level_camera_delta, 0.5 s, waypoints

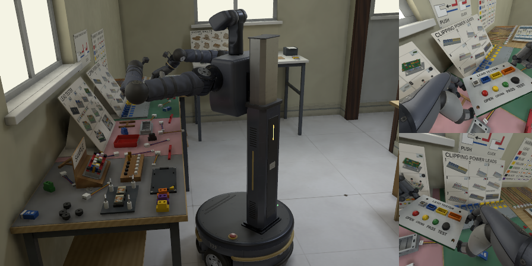R -259 503 2083, -21 91 -36, -86 0 51, 29, tips 15 16 124, 15 78 125, 6 43 75, -10 40 66, -22 39 60. L -350 503 1934, 23 91 36, 85 0 -53, 30, tips 15 -16 124, 15 -78 126, 6 -44 74, -10 -40 66, -22 -39 60. Base. Camera 659, -1 35 94, 100 4 0

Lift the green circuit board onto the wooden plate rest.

R500499498500499500501t503500500i501500499m500500500r500500500l500499500 L501499501500499500501t502500500i501501499m500500501r500499499l500500499 B500500512
